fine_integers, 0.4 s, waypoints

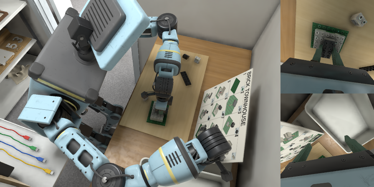R 620 -268 213, -1 -1 -100, -52 -85 1, 110. L 446 -3 65, 0 0 -100, 1 100 0, 31. Base. Camera 490 -487 986, -16 51 -85, 97 23 -4
61998,-26819,21344,30118,-8529,-48,11000,44597,-323,6483,-218,-31401,28,3055,0,0,0

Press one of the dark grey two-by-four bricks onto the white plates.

62018,-26820,21329,30118,-8528,-52,11000,44598,-329,5211,-223,-31403,28,0,-3,5,0
